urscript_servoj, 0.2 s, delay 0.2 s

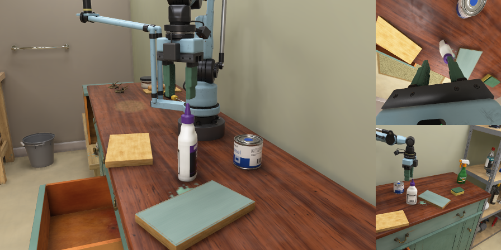R joints -13 -11 98 0 90 17, 291 64 205, 0 0 -100, 8 100 0, 45. Camera 965 393 369, -86 -40 -31, -42 91 0
servoj([-0.2183, -0.1971, 1.7153, -0.0005, 1.5739, 0.3011])
rq_move(132)

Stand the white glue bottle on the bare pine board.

servoj([-0.2903, -0.1029, 1.7132, 0.0002, 1.5734, 0.3727])
rq_move(55)
